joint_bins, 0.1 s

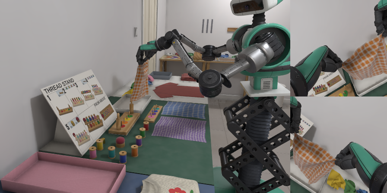R joints 66 41 -48 103 36 -64 42, 639 -121 304, 39 15 -91, 90 15 41, 0, tips 14 39 125, 19 50 125, 4 47 125, -13 47 122, -27 48 110. L joints 58 25 -39 103 22 -73 39, 633 70 301, 40 -15 -91, -90 11 -41, 0, tips 14 -43 124, 20 -52 126, 4 -46 125, -13 -47 122, -28 -49 109. Torso joints 254. Base. Camera 331 1307 496, 21 -93 -30, -97 -22 1

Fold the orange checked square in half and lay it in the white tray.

128 127 127 127 126 127 129 0 128 128 128 128 128 128 128 128 128 128 128 128 128 128 128 128 128 128 127 127 129 128 0 128 128 128 128 128 128 128 128 128 128 128 128 128 128 128 128 128 128 128
